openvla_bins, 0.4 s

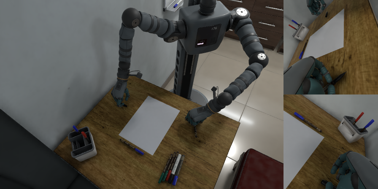R -96 47 1073, 19 65 74, -53 70 -48, 9, tips 17 30 106, 18 65 108, 6 43 74, -10 40 66, -21 39 60. L 277 153 1002, 2 75 67, 100 2 -5, 0, tips 18 -35 106, 19 -56 108, 7 -45 65, -10 -42 58, -21 -41 53. Camera 1656, -8 -61 -79

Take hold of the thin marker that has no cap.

128 128 128 128 128 128 25 128 128 128 128 128 128 128 128 128 128 128 128 128 128 128 147 125 128 146 103 88 0 128 128 128 128 128 128 128 128 128 128 129 129 128 128 128
